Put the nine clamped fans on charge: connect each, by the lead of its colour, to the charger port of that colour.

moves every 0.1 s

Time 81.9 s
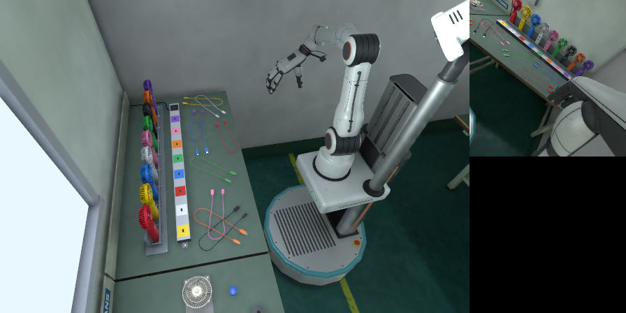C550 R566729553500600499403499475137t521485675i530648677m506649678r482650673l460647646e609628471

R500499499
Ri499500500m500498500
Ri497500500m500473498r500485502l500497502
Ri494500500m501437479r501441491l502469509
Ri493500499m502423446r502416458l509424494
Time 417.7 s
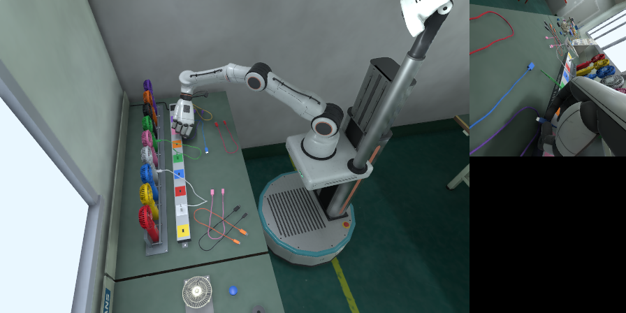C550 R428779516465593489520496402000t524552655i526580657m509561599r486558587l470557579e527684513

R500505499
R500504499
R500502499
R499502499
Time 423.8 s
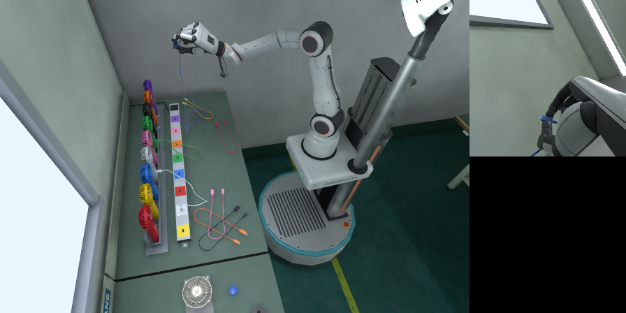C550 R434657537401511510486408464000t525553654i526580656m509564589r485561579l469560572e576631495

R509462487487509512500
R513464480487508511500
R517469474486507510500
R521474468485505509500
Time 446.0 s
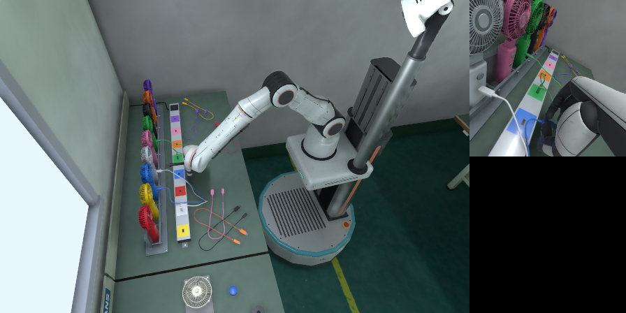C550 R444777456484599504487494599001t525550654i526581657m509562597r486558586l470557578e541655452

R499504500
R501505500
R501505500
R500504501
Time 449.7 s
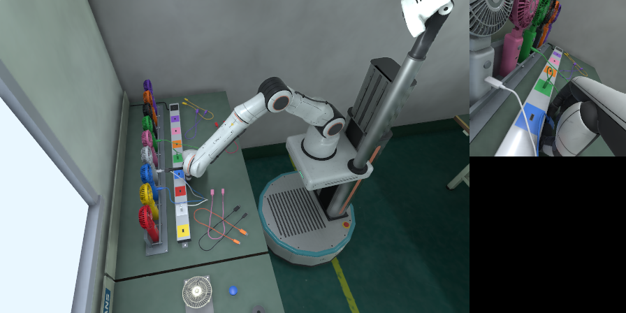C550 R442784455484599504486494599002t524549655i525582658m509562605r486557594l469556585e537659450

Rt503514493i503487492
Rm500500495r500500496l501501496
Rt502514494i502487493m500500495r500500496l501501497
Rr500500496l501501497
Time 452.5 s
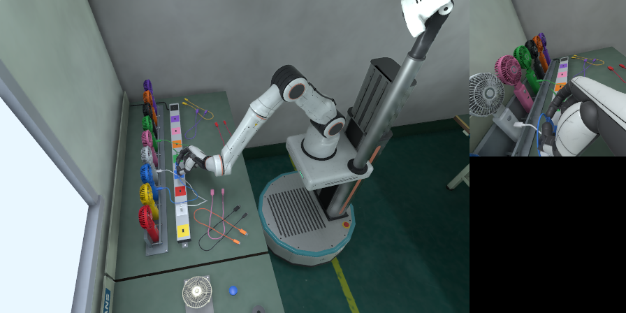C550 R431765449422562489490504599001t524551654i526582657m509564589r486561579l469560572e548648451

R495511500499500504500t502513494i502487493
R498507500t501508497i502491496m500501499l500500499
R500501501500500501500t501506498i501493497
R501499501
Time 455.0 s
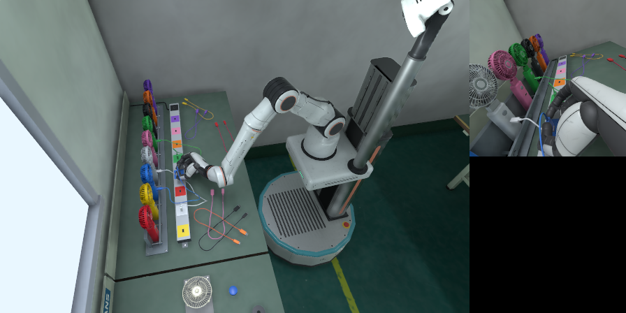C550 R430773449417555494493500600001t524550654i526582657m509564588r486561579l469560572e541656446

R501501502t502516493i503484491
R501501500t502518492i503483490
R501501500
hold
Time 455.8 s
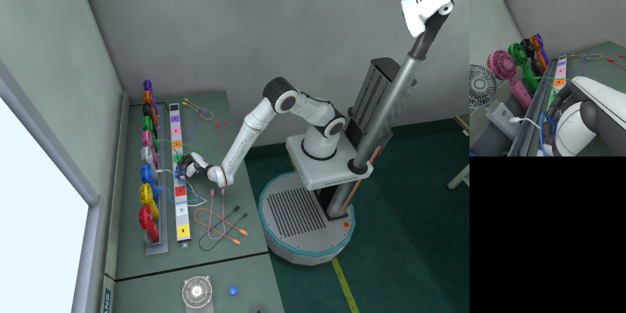C550 R431773449417555494493500600000t525551653i526582657m509564588r486561579l469560572e541656446

R502504500
R502504499
R502505499
R502506499
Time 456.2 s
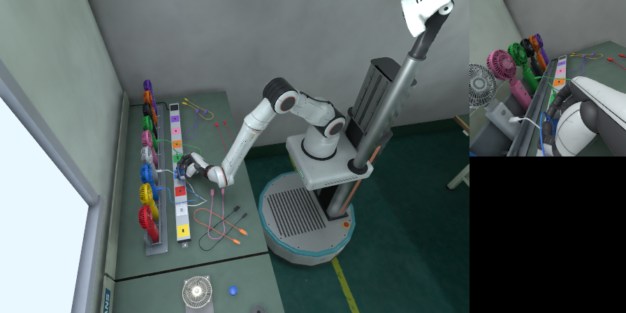C550 R431773449417555494493500600000t525552653i526582657m509564588r486561579l469560572e541657446

R502506499
R502506499
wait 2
R502506499
R502507498
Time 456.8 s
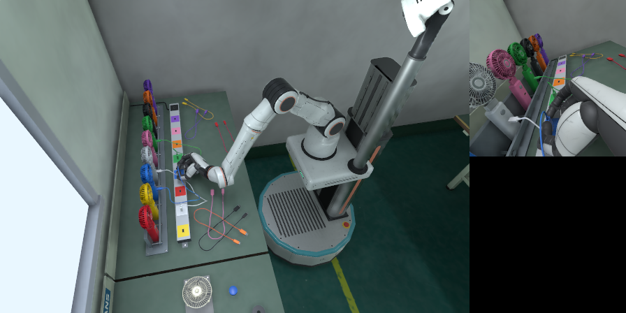C550 R431774449417555494492500600000t526552653i526582657m509564588r486561579l469560572e541657446

R502507498
Rt501516493i503482491
R501504499t500506498i501493497
R501502499t500499500i500500501
R501501499t500499500i500501500
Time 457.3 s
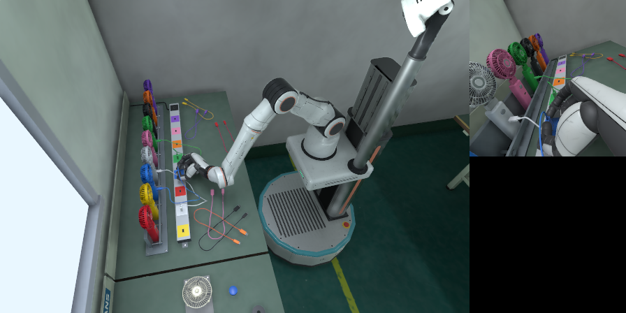C550 R431774449417555494492500600001t525551653i525582657m509564588r486561579l469560572e541657446

R501499499t500498500i500501500
R500495500500500498500t500498500i500502499
R500492501501499495500t500496500i500503499
R500490502501499494500
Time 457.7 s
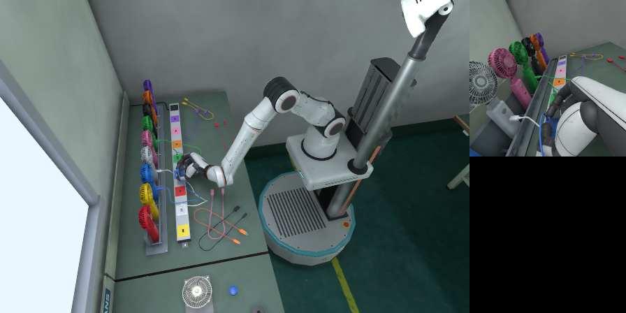C550 R431773449419559494492500600006t525548653i525586657m509564588r486561579l469560572e542655447

R500490502500499495500t500498500i500503500m500499503r500499502l500499502
R500494501500500497500m500499508l501496504
Rt499500501m500498512r500497508l500498506
Rt499500501m500498510r500498505l501497505
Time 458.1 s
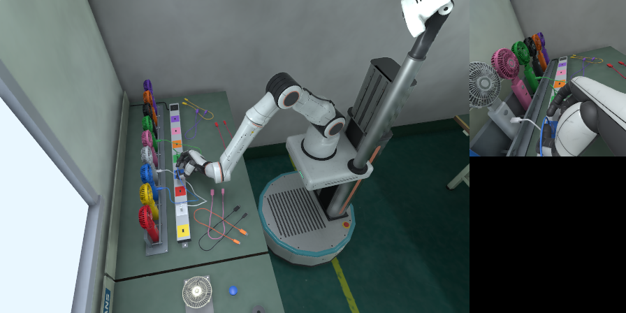C550 R431771449422563494491500600009t525546654i525588657m509562596r486559583l469557575e544653448

Rt499503501i500497500m499500509r500498511l501499509
Rt500505501i500495500
Ri500495500
Rt500503500i500495500
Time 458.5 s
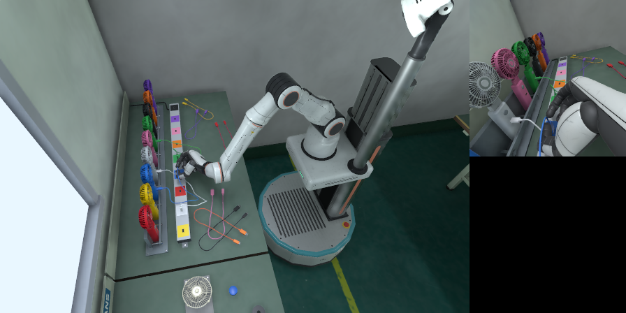C550 R431771449422563494491500600002t525550655i525585657m509562605r486557593l469555584e544653448

Rt500503500i501495500m500500501
Ri501494500
Rt500503500i501494500
Rt500499499i500499499
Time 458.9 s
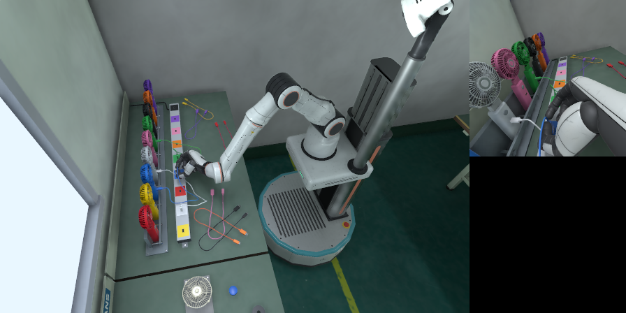C550 R431771449422563494491500600000t525552655i526580658m509561605r486557594l469555584e544653448

Rt500508495i501492494m500500498r500500498l501500498
Rt502518491i503482489m500499495r500500496l501501496
Rt503524488i505477486r500500496
Rt502519491i502482489m500500495r500500496l501501496
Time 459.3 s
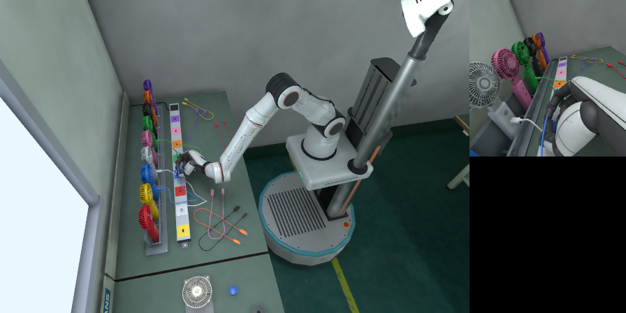C550 R431770449422563494492500600000t525558652i529573654m509561601r486557590l470556581e544653448

R501502501i501485491m500500495r500500496l501501497
R501504501t503517491i503483490r500501496l501501497
R501505501m500500496r500501496l500501497
R501506501m500500496r500501496l500501497
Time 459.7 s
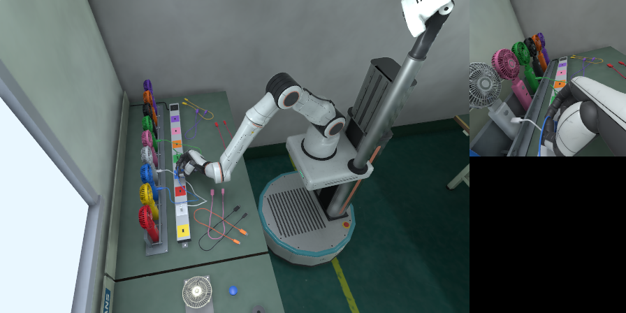C550 R431771449422562494491500600000t524560651i527572653m509561596r486558585l470558577e544653448

R501507501t503517492m500500496r499501496l500501497
R501508501m500501496r499501496l500501497
R501508501
R501509501m500502498r500502498l500501498
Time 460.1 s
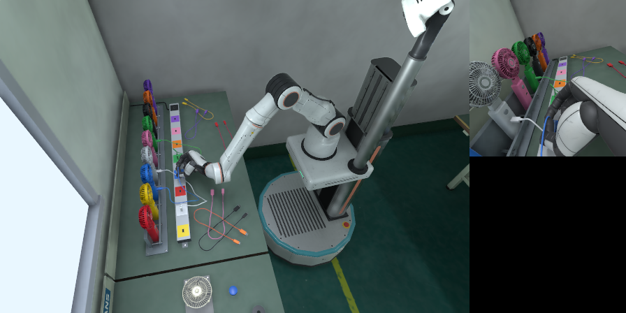C550 R431771449422562494491500600000t524560651i527572653m509562591r486559581l469559573e543653448

R501510502m500502498
R501510502r500502499
R504510503t504518491i504483490
R505511503
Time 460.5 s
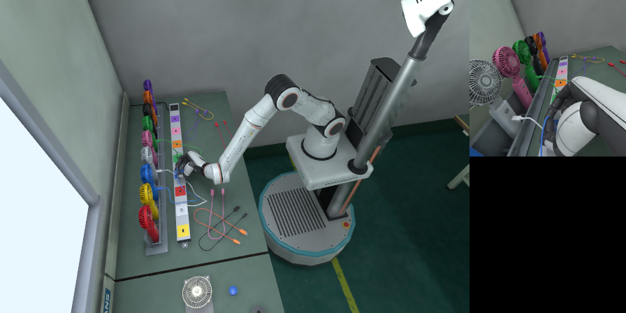C550 R430772449422562494491499600000t524559651i527572653m509564589r486561580l469560572e543654447

R505512503
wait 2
R505509503t503516492i503486492m500500501r500500501l501499501
R505506503t502504498i501498498m500500503r500497504l502497503
Rt500491502i498512502m500498509r500499507l501497509
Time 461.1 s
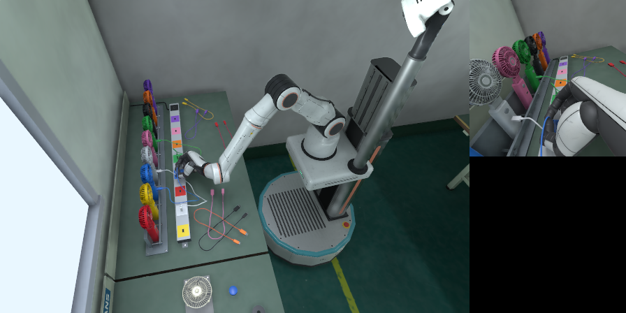C550 R430772449422563494491499600000t524559652i528571653m509564590r486560581l469558573e543654448

R505506502t500486503i497517503m500498514r500498508l501498507
R506505502t499484504i496519503
R505502501t498487503i497514503m500500507r500500503l500500502
R505497501t500496501i499504501m500500503r500500503l500500502
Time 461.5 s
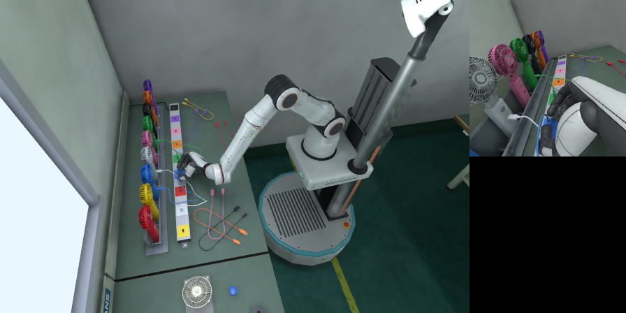C550 R431773449423563494492500600012t524543655i524591657m509562604r486558589l470556581e543654447

R508495502t500501500i500498500l500500502
R511492502r500500503l500500503
R515490502i500497499r500499502
R519486502i500498500r500499502l501499502
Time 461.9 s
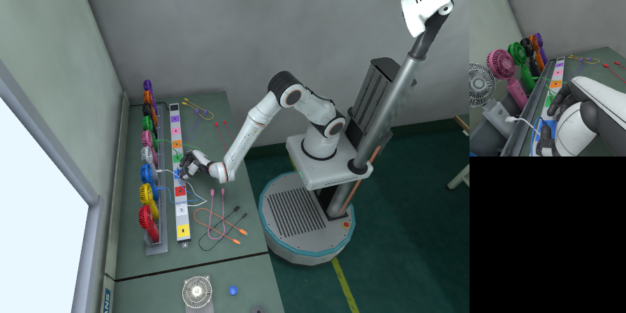C550 R436770450422563494491500600011t524544655i525590657m509561605r486558592l469556584e546651448

R524484502t500501500
R527482502
R526482502
R517488502
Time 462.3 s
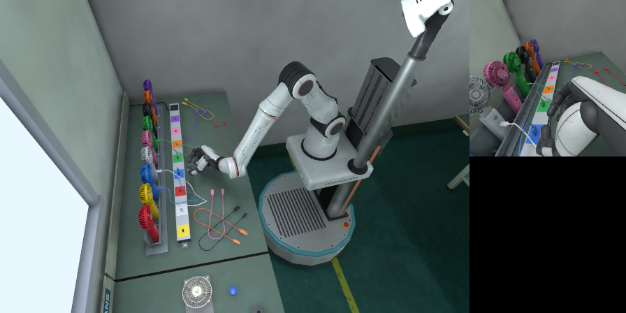C550 R447763450422563493491500600009t524545655i525589657m509561605r486557593l470555585e555643451

hold
hold
hold
R504491495t500502500i500498500
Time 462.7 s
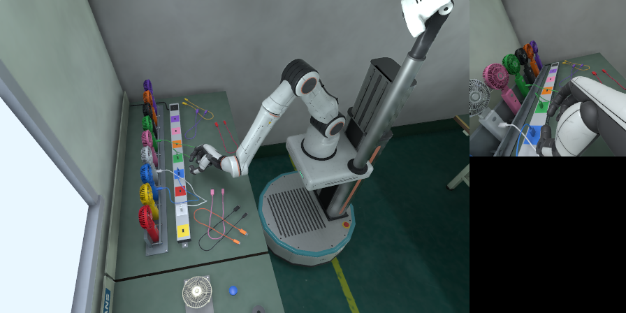C550 R448762451422563494491500600009t524545655i525589657m509561605r486557593l470555585e557642451

R508482488500499500500t501503498i501496498m500500499l500500499
R513482479502494500500t500501500i500498500m500501500l500501500
R516488474503489499500t501503498i501496498m500500499r500500499l500500499
R514493475504485499500t501506497i501493497m500500496r500500496l500501497
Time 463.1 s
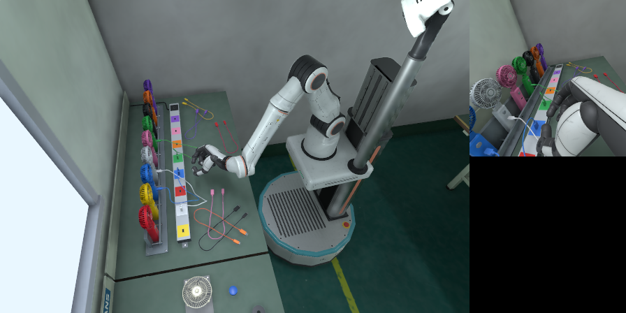C550 R453756443423563490485498599006t525547654i525587656m509562604r486557593l470556584e564638451

R512496479505483500500t500500501i500501500m500500501r500500501l501500500
R511498483505482500500t499498502i499503502l500500501
R510499485504481499500
R510500485504481499500
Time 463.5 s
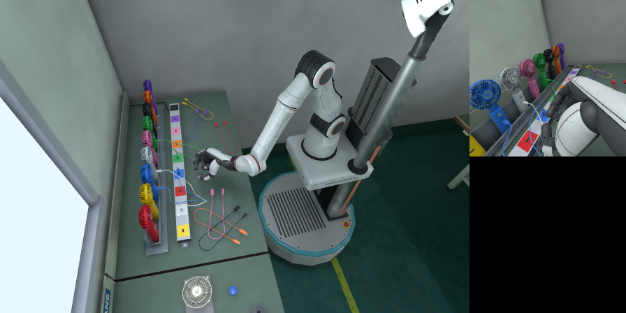C550 R458755433429565474458490590005t524547655i525586657m509562605r486557594l470556584e569634454

R510500485505482499500
R509500485505482499500
R509500486505482499500
R509500486505482500500
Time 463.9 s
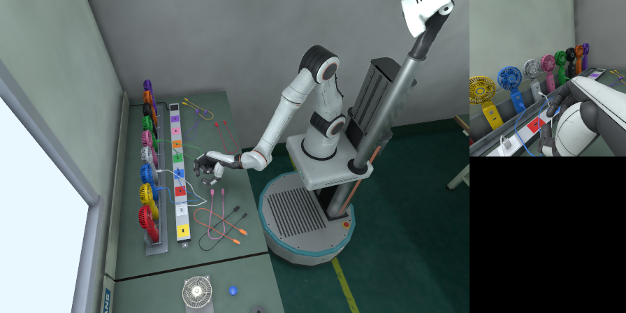C550 R463755425439569461435484574006t524547655i525587657m509562605r486557594l470556584e572632457

R509500485504482500500
R509502485504481499500
R509501485505481499500
R509501485505482499500
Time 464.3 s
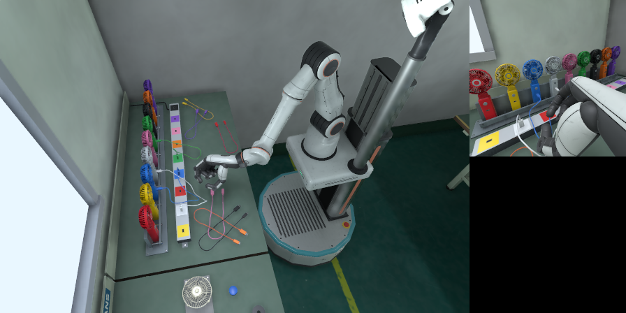C550 R467756417452573451417479552006t524547655i525587657m509562605r486557594l470556584e574631460

R509502485505482499500
R509502485504482499500
R508502485504481499500
R508502485505481499500
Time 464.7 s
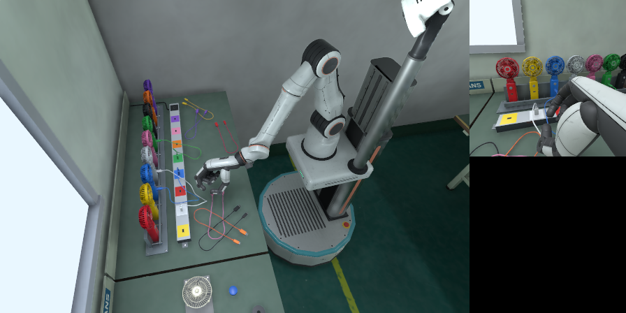C550 R472758409467577446406478526006t524547655i525587657m509562605r486557594l470556584e574631463

R508502485505482499500
R508502484504482499500
R508503484504482499500
R508503484505482499500
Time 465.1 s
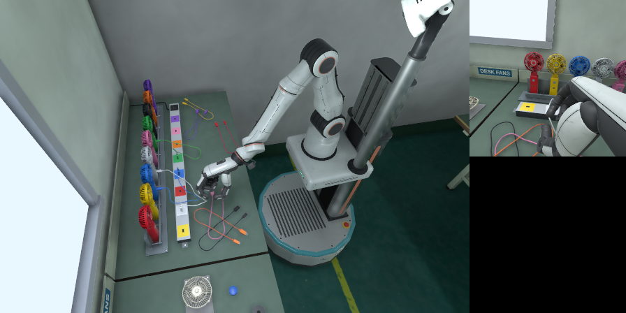C550 R477760402483582445403478498006t524547655i525587657m509562605r486557594l470556584e572631464

R508503484505482500500
R508503484504482500500
R508504485504482499500
R508504484505482499500
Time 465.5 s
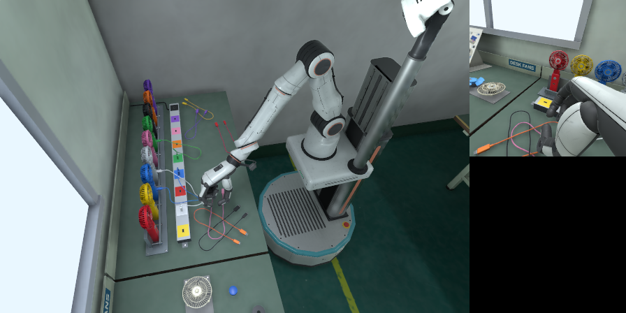C550 R481762395497586449407479470006t524547655i525587657m509562605r486557594l470556584e569632463

R508505484505482499500
R508505484505482499500
R507505485505482499500
R507504484504482499500
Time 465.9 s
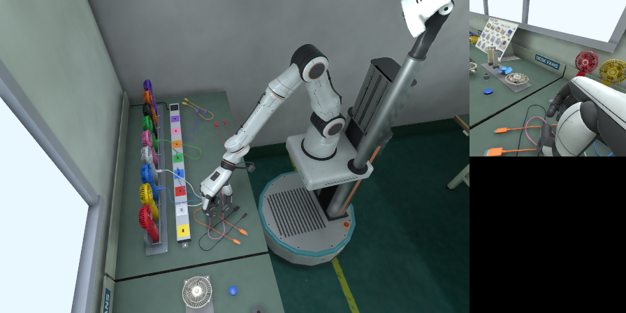C550 R485765388511590458419484444006t524547655i525587657m509562605r486557594l470556584e564635461

R508505484504482499500
R509506484505482499500
R509507484505482499500
R509509482505483499500
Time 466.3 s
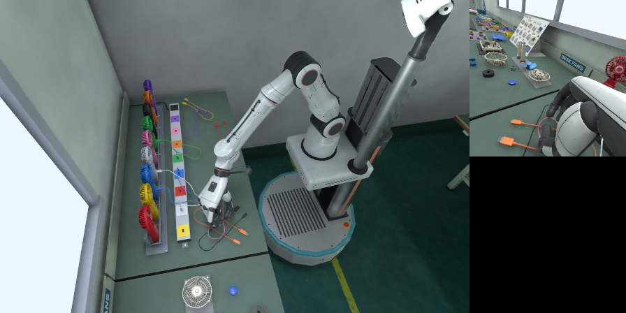C550 R490768381523593470437491423006t524547655i525587657m509562605r486557594l470556584e558639457

R510511480504484499500
R512515478503486500500
R513518478502491500500
R511519484501496500500
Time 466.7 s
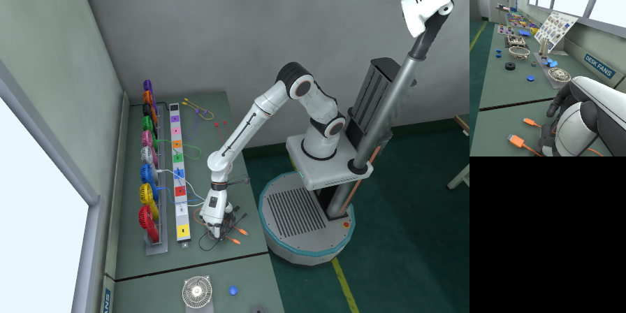C550 R495775372529594481455496411006t524547655i525587657m509562605r486557594l470556584e552645450

R506517491
R502510497
hold
hold
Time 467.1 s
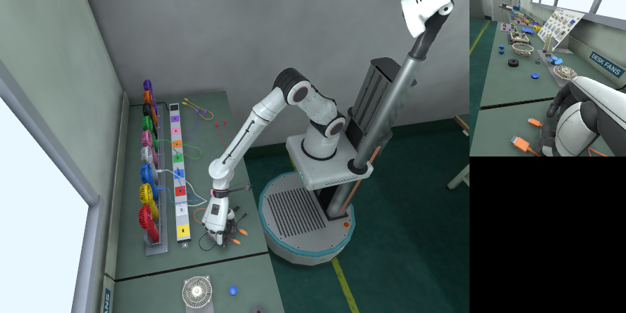C550 R497780369529594482456496410006t524547655i525587657m509562605r486557594l470556584e550648447

hold
R508503498498500500500
R515507495
R513510495499500501500
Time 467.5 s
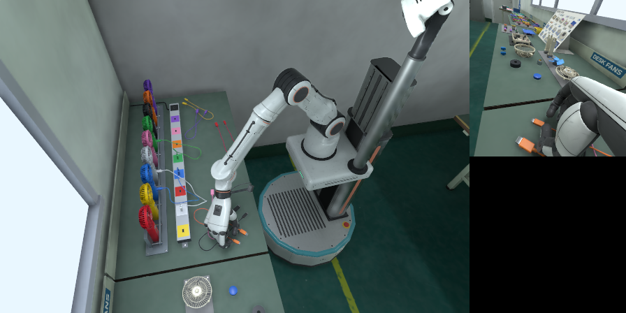C550 R500782368529594480456495411006t524547655i525587657m509562605r486557594l470556584e551648446

R506510498499500501500
R502508500
R500505500
R498501496
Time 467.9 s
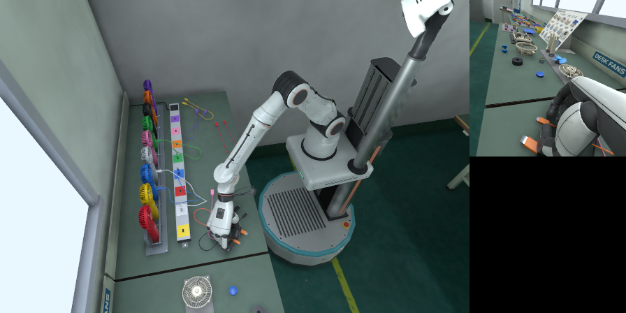C550 R501786367528594480456494411006t524547655i525587657m509562605r486557594l470556584e549649445

R497501493
R498500493500500500500
R499500496
R500500499500500500500
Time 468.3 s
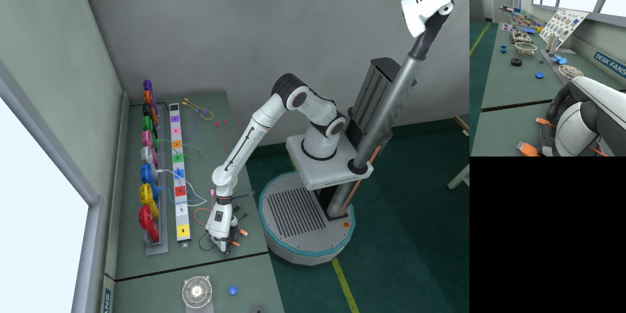C550 R500786364529594480456495410006t524547655i525587657m509562605r486557594l470556584e549651444

hold
hold
Rt500504500i500497500
Rt500506500i501495500
Ri501495500
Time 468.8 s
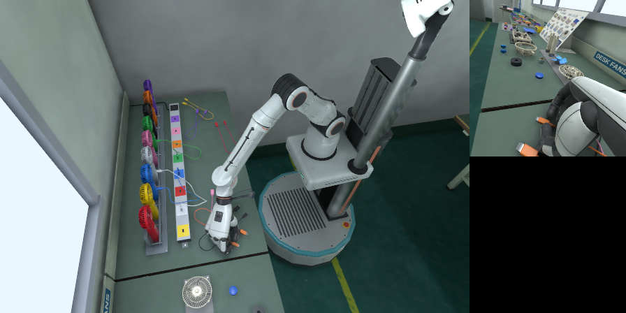C550 R500786364529594480456495410004t525549655i525585657m509562605r486557594l470556584e549651444

Rt500504500i501494500
Ri500494500
Rt500499499i500498498m500500499r500500498l501500499
Rm500500496r500500496l501500497
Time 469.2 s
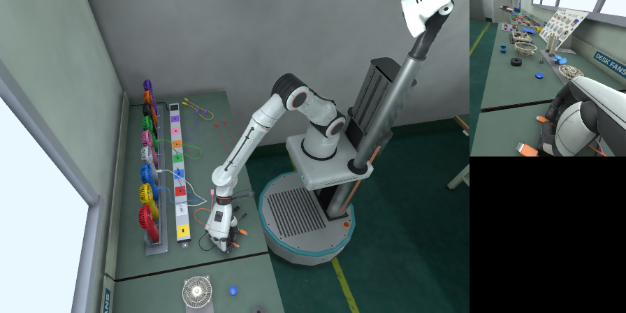C550 R500786364529594480456495410000t525552655i526580658m509562605r486557594l470556584e549651444

R501496501i500500498r500500496l501500496
R501491501t500502500i500498500m500500496r500500496l500501497
R500486501i500498500m500500497r499501497l500501498
R499483501
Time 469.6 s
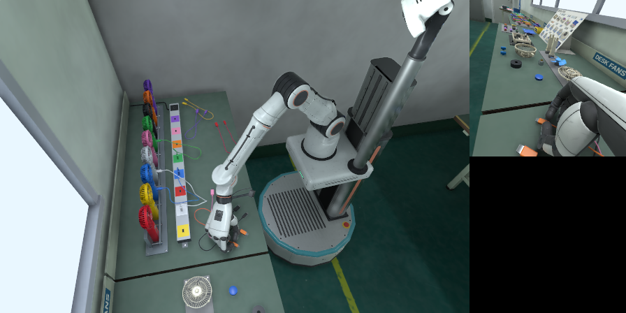C550 R500784364529594480456495411000t525551654i526580656m509562601r486557589l470556580e550649444

R497480502m500500498l500500499
R493477503500498502500
R486477505501494507500
R481480507502490511500t500502499
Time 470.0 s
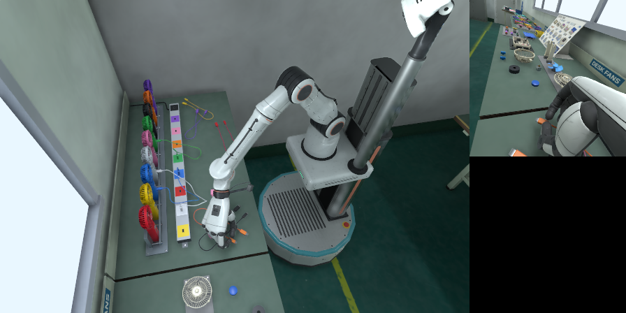C550 R496774365525595482460493409000t525551655i526580656m510562598r486558588l469557579e553646447

R478484507503489514500
R478488507503489514500
R478490507502489514500
R477493508502489514500
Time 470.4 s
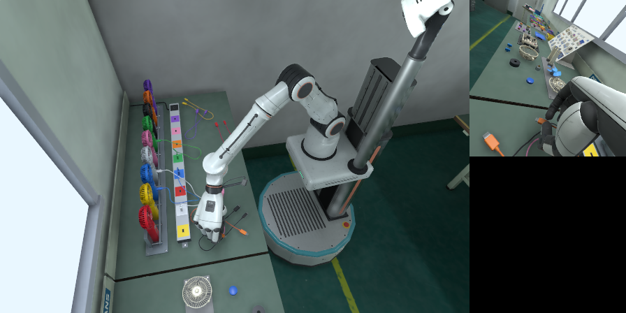C550 R485769368507599488478490403000t525551655i526580656m510562598r486558588l469557579e553645449

R477495508502488514500
R477497508502488514500
R477499508502489514500
R477500508502490514500
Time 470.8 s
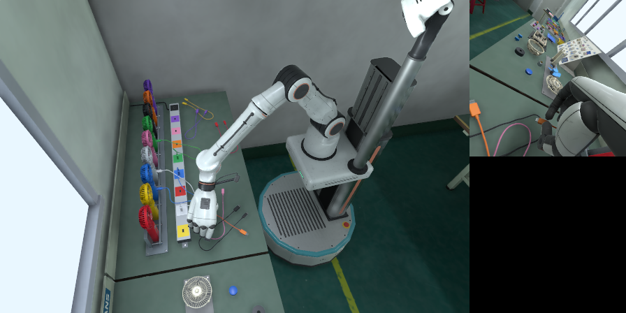C550 R473768371487599490498490401000t525551655i526580656m510562598r486558588l469557579e551646449

R477502508502489514500
R478505508502489514500
R480511507502491512500
R482513506502493509500
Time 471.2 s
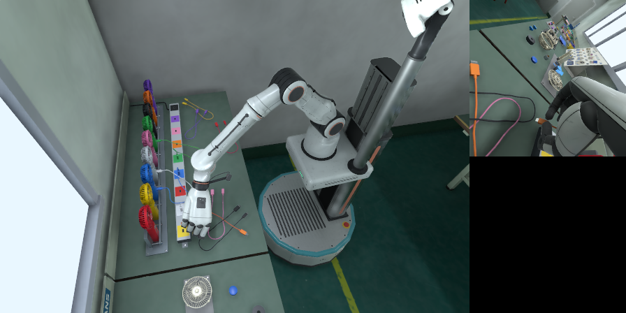C550 R462770374469595490516494401000t525551655i526580656m510562598r486558588l469557579e547650449

R489515505501496505500
R494513503
R499508502
hold
